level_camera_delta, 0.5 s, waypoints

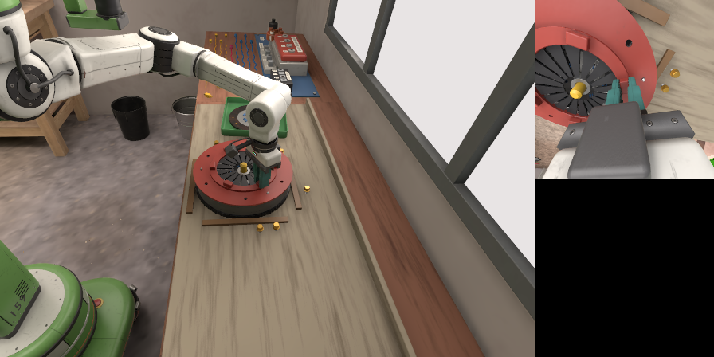R 16 581 620, 0 100 1, 59 1 -81, 15. Base. Camera 696, 4 68 73, 100 -6 0

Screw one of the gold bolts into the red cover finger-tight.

R500500500500500500511 B500500500
